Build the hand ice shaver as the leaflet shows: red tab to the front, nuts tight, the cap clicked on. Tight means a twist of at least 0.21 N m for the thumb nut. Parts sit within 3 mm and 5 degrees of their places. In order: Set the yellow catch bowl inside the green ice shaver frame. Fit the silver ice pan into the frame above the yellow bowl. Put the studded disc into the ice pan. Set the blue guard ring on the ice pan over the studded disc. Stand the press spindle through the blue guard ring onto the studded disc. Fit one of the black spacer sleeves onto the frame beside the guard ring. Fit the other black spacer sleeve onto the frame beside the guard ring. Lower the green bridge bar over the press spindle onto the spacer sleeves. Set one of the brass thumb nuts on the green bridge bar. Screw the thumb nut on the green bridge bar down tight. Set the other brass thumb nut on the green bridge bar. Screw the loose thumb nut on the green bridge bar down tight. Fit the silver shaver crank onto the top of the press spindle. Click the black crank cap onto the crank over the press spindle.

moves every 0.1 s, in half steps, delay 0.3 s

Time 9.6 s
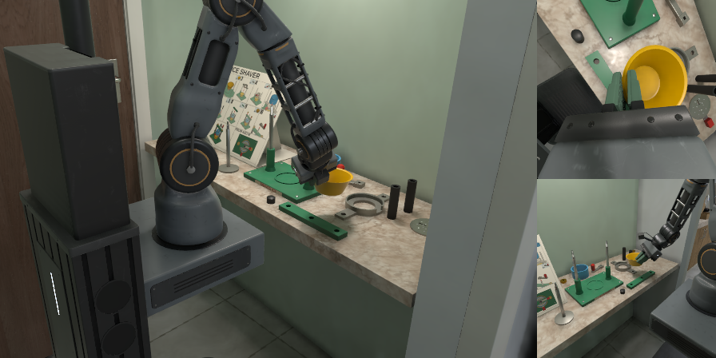C524 R528623529504573568589467531008e484514481

R430506574500468500500
R439510582502480502500
R450516589502490502500
R471524597
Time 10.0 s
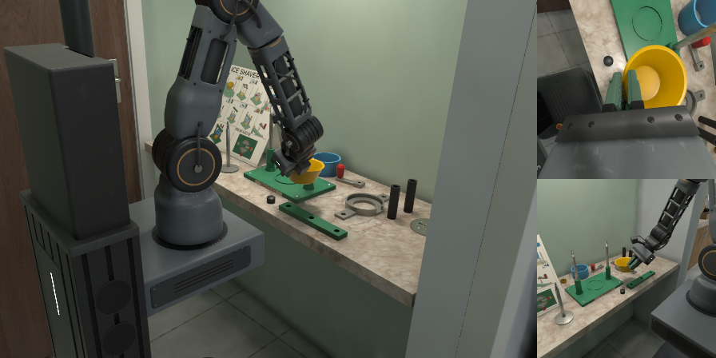C524 R513623541486573567578466553008e482514486

R491526598
R515528587
R533526574
R536520552
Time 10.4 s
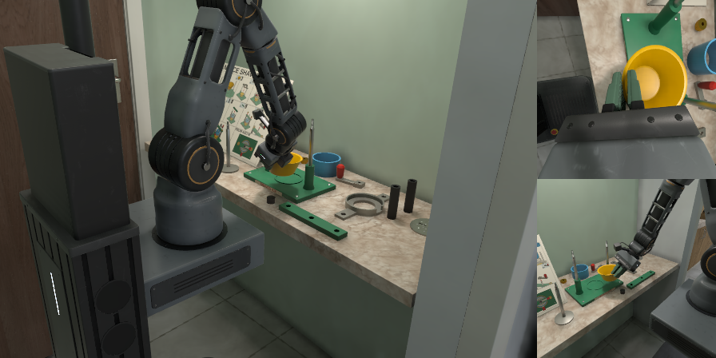C524 R502625557479573565572467561008e483516496

R527514533
R516508515500500498500
hold
R502500500
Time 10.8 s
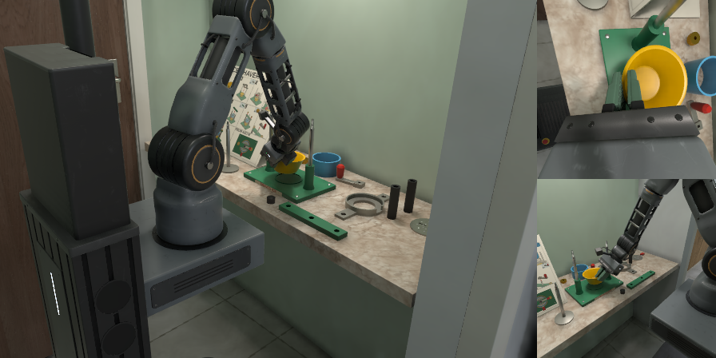C524 R507631576479573565572467561008e489523508

hold
R500500500502500500500
R499506496505500497500
R498514490507500493500
